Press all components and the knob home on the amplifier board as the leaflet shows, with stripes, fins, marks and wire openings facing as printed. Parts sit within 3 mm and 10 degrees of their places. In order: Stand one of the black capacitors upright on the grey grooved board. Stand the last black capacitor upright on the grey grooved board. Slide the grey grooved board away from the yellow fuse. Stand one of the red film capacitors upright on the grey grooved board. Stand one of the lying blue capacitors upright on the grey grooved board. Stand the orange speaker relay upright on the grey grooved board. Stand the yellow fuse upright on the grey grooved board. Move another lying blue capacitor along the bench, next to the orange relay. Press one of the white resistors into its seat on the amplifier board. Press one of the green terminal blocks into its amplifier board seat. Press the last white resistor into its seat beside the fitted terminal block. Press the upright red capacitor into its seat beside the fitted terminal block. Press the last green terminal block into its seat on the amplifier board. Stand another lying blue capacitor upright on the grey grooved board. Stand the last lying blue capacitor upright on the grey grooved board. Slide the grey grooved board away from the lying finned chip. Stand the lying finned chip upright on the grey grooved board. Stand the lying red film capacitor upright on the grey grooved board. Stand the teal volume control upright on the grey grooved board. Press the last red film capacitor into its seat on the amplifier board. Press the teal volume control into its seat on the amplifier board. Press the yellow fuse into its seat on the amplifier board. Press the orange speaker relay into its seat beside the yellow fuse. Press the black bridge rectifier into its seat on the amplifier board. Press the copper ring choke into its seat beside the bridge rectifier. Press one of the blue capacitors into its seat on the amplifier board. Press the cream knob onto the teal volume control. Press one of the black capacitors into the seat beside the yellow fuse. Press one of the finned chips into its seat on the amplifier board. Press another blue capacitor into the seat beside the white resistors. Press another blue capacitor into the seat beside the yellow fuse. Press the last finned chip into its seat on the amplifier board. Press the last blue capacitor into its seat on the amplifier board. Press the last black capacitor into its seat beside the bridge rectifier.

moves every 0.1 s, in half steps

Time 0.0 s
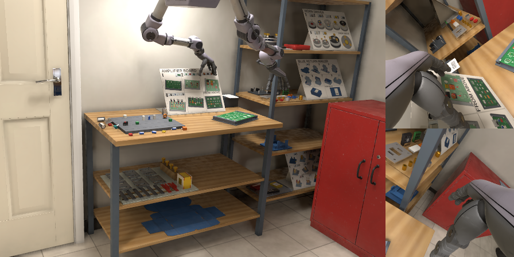C516 R629588810500600500587500550096t515488623i526605624m505606625r484606622l460602603e570507732 L529579863500600500413500450096t515512623i526395624m505394625r484394622l460398603e440517808

hold
B497497500
B488488500
B477477500
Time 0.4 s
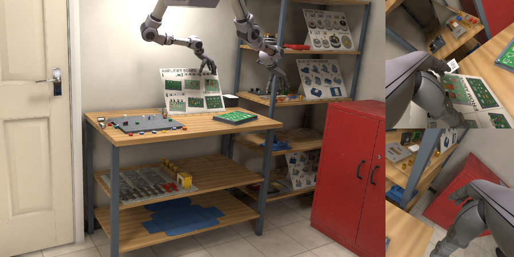C516 R628588809500600500587500550096t515488623i526605624m505606625r484606622l460602603e569507729 L529579862500600500413500450096t515512623i526395624m505394625r484394622l460398603e440517806

B467466500
B462461500
B461460500
B465464500
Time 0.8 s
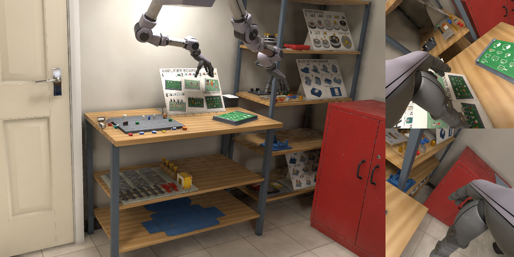C516 R622588784500600500587500550096t515488623i526605624m505606625r484606622l460602603e564507709 L522579837500600500413500450096t515512623i526395624m505394625r484394622l460398603e434517785

B472471500
B482482500
hold
hold
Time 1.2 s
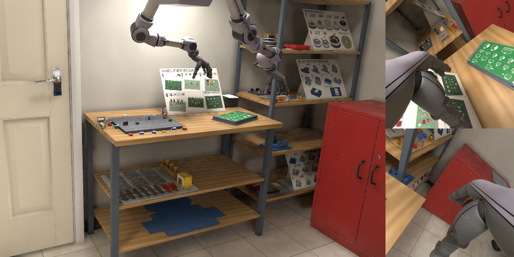C516 R619588775500600500587500550096t515488623i526605624m505606625r484606622l460602603e561507697 L520579828500600500413500450096t515512623i526395624m505394625r484394622l460398603e431517773

hold
hold
hold
hold
hold
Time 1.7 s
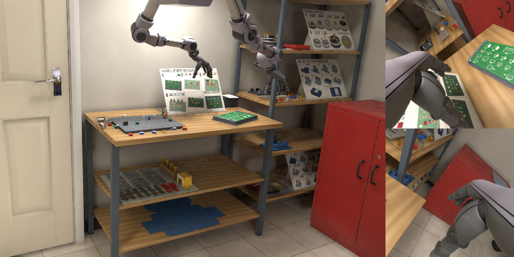C516 R620588776500600500587500550096t515488623i526605624m505606625r484606622l460602603e561507698 L520579829500600500413500450096t515512623i526395624m505394625r484394622l460398603e431517774

R502500499
R510502494502504496500
R522502487507508489500
R535504477511512484500
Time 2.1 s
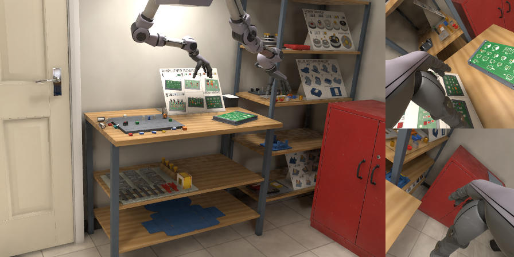C516 R623588775505600503588494546096t515488623i526605624m505606625r484606622l460602603e560508697 L520579829500600500413500450096t515512623i526395624m505394625r484394622l460398603e431517774

R545504466517514478500
R556500457522516471500
R558494449526514466500
R561482445529512462500
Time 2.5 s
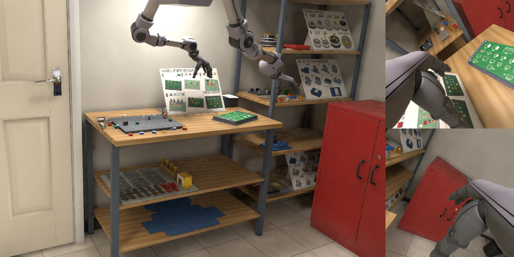C516 R634588767523596516589472536096t515488623i526605624m505606625r484606622l460602603e556516689 L520579829500600500413500450096t515512623i526395624m505394625r484394622l460398603e431517774

R559466442531506458500
R552450446533496454500
R538436454532486456500
R525428464528476458500
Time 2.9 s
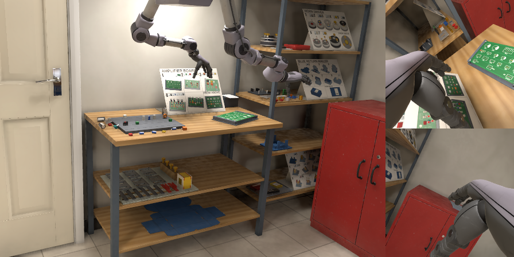C516 R646576757551576541573437527096t515488623i526605624m505606625r484606622l460602603e551523678 L520579829500600500413500450096t515512623i526395624m505394625r484394622l460398603e431517774

R510426471521468462500e479522457
R494432474516460467500e477520458
R476444472507456477500
R463460466497452488500
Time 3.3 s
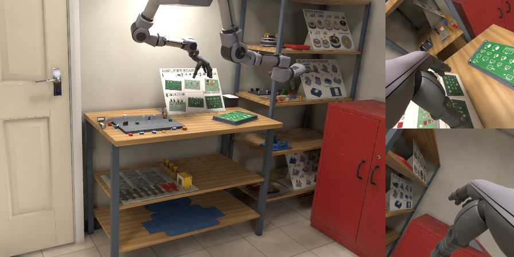C516 R644563752549561562549421538096t515488623i526605624m505606625r484606622l460602603e547527669 L520579829500600500413500450096t515512623i526395624m505394625r484394622l460398603e431517774

R455478455487452498500
R451498445476456507500
R448512428467462515500
R454520415459474522500
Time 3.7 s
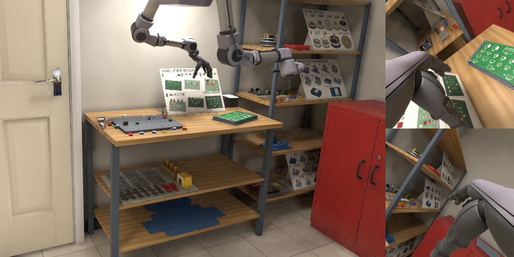C516 R633563739526575561538434565096t515488623i526605624m505606625r484606622l460602603e542530659 L520579829500600500413500450096t515512623i526395624m505394625r484394622l460398603e431517774

R460524401454486528500
R466522388448498531500
R471516377446510530500
R476508374449520528500
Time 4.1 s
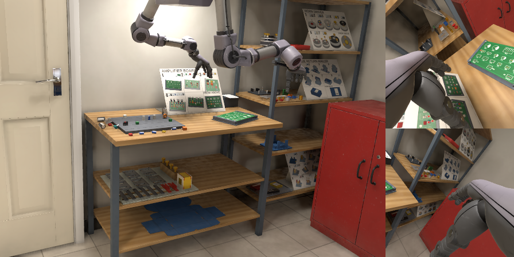C516 R627568717510594533546466582096t515488623i526605624m505606625r484606622l460602603e538532649 L520579829500600500413500450096t515512623i526395624m505394625r484394622l460398603e431517774

R482498376452528524500
R483490377454534520500
R486480390460538515500
R485476397465538512500
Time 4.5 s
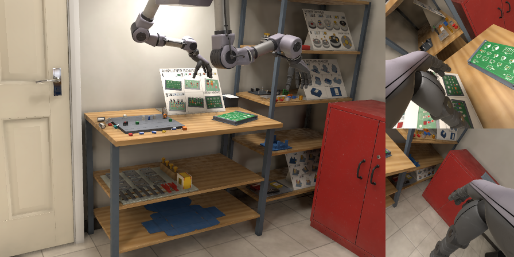C516 R622565688499600498570502571096t515488623i526605624m505606625r484606622l460602603e534532642 L520579829500600500413500450096t515512623i526395624m505394625r484394622l460398603e431517774

R487474412470536508500
R488474426475532505500
R490478443482526501500
R493482460487520501500
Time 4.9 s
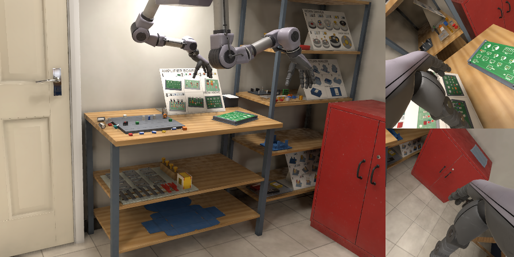C516 R620561673495599484583513554096t515488623i526605624m505606625r484606622l460602603e533532637 L520579829500600500413500450096t515512623i526395624m505394625r484394622l460398603e431517774

R495488475491514501500
R498494489
hold
hold
hold
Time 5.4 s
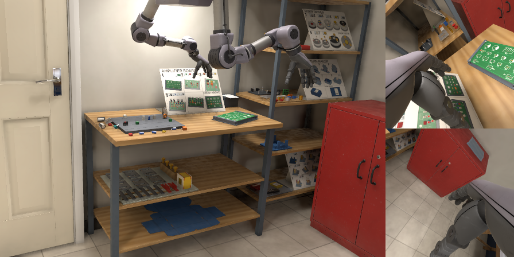C516 R620559670493598481586515548096t515488623i526605624m505606625r484606622l460602603e532532636 L520579829500600500413500450096t515512623i526395624m505394625r484394622l460398603e431517774

hold
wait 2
L504496491
L512490474500502504500
L521480453498506508500
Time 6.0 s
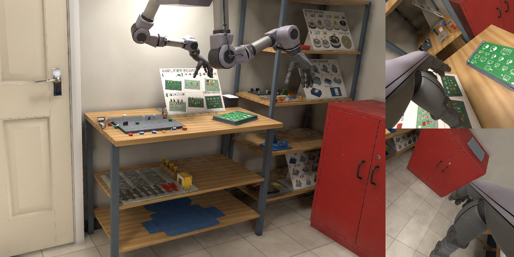C516 R619559670493598481586515548096t515488623i526605624m505606625r484606622l460602603e532532636 L522578826498600500413498451096t515512623i526395624m505394625r484394622l460398603e432518772

L527464433499508510500
L527448421500506512500
L523434414499504514500
L514424417498502515500
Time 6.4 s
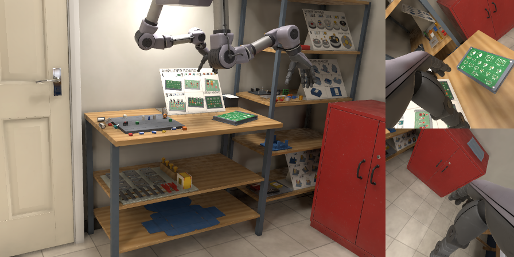C516 R620559670493598480586515548096t515488623i526605624m505606625r484606622l460602603e532532636 L526568811491600500411492454096t515512623i526395624m505394625r484394622l460398603e440525760

L499416424497500514500
L488418433496498512500
L480424440496496512500
L478442451494494510500
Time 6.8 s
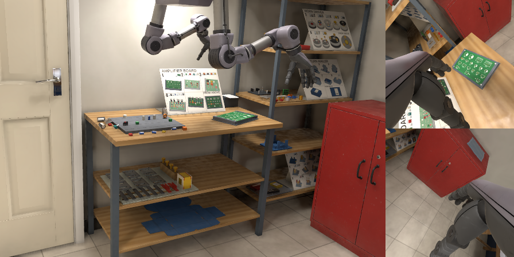C516 R620559670493598481586515548096t515488623i526605624m505606625r484606622l460602603e532532636 L524551797483598498413484453096t515512623i526395624m505394625r484394622l460398603e450530745

L481460465493494509500
L487478482
L497492495
hold
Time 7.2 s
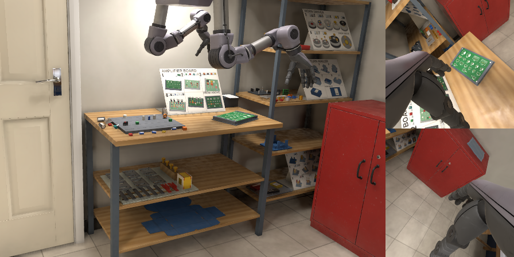C516 R620559670493598481586515548096t515488623i526605624m505606625r484606622l460602603e532532636 L522546792480598494415479451096t515512623i526395624m505394625r484394622l460398603e455531740

hold
hold
R500502500 L500502500
R500512500e499512503 L500512500e498512501
R500528500e499530503 L500528500e498528501
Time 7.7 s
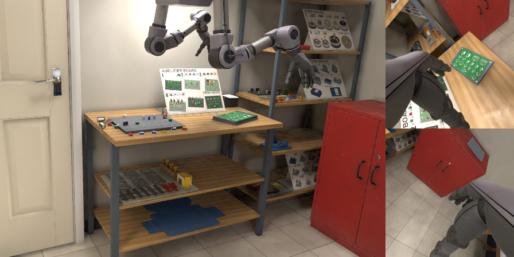C516 R620559670493598481586515548096t515488623i526605624m505606625r484606622l460602603e532532636 L522546792479598494415479451096t515512623i526395624m505394625r484394622l460398603e455532740

R499544498e498542501 L499546498e497542499
R500554500e497544502 L500554500e493544497
R500552500e497544502 L500552500e493542497
R500546500e498542501 L500544500e497542499
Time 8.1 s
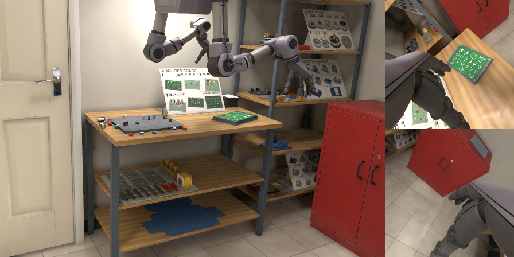C516 R620569670493598480586516548096t515488623i526605624m505606625r484606622l460602603e532541636 L522556792479598494415479452096t515512623i526395624m505394625r484394622l460398603e455541740

R500540500e500542500 L500540500e500542500
R500540500e501542502 L500542500e500542500
R500542500e501544502 L500542500e500544500
R500536500e503544501 L500536500e502544503
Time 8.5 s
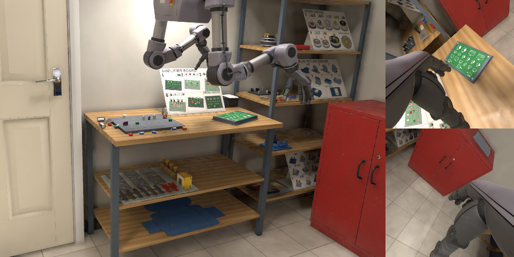C516 R620578670493598481586516548096t515488623i526605624m505606625r484606622l460602603e532550636 L522565792479598494415479451096t515512623i526395624m505394625r484394622l460398603e455549740

R500524500e504538502 L500524500e506540506
R500508500 L500508500
hold
hold
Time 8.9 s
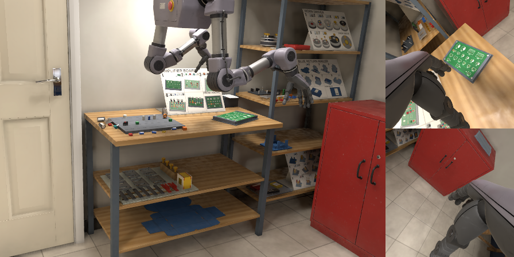C516 R620582670494598481586515549096t515488623i526605624m505606625r484606622l460602603e532555636 L522569792479598494415479451096t515512623i526395624m505394625r484394622l460398603e456554740

hold
hold
B500498500
B498491500
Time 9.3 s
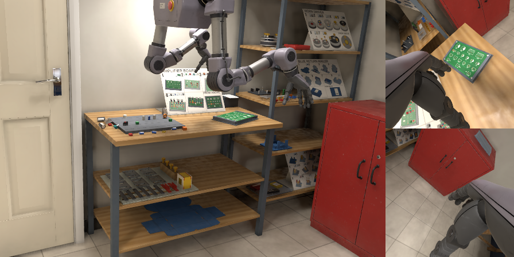C516 R620582670493598481586515548096t515488623i526605624m505606625r484606622l460602603e532555636 L522569792479598494415479451096t515512623i526395624m505394625r484394622l460398603e456554740

B494479500
B490465500
B486453500
B484444500
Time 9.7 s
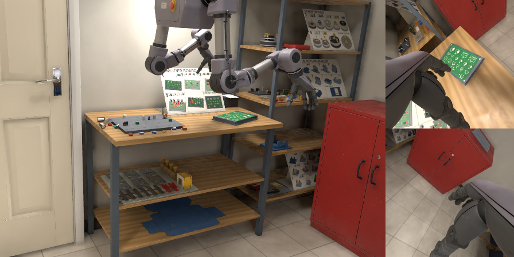C516 R623582657493598481586515548096t515488623i526605624m505606625r484606622l460602603e536555623 L525569779479598494415479451096t515512623i526395624m505394625r484394622l460398603e459554727

B483440500
B482438500
B482439500
B483442500
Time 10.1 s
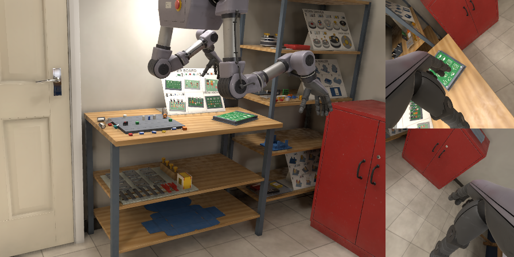C516 R628582634493598481586515548096t515488623i526605624m505606625r484606622l460602603e542555597 L531569756479598494415479451096t515512623i526395624m505394625r484394622l460398603e465554701

B485449500
B488460500
B492471500
B496485500
